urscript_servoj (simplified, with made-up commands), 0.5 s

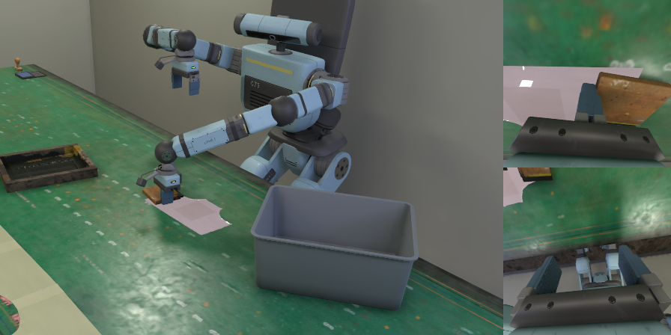R joints 109 13 -87 87 108 -98 75, 561 15 320, 0 0 -100, 0 -100 0, 94. L joints 94 19 -119 55 110 -70 24, 785 222 17, 1 0 -100, -14 -99 0, 0. Torso joints 231. Camera 1737 1651 896, -62 -67 -40, -74 67 5
right: servoj([1.8956, 0.2318, -1.5170, 1.5126, 1.8819, -1.7130, 1.3109])
right: rq_move(0)
left: servoj([1.6468, 0.3313, -2.0740, 0.9665, 1.9112, -1.2223, 0.4177])
left: rq_move(255)
set_torso([0.231])

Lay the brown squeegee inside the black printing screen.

right: servoj([1.8950, 0.2322, -1.5173, 1.5134, 1.8813, -1.7123, 1.3111])
left: servoj([1.6577, 0.2497, -2.0681, 1.0407, 1.8951, -1.2078, 0.5713])
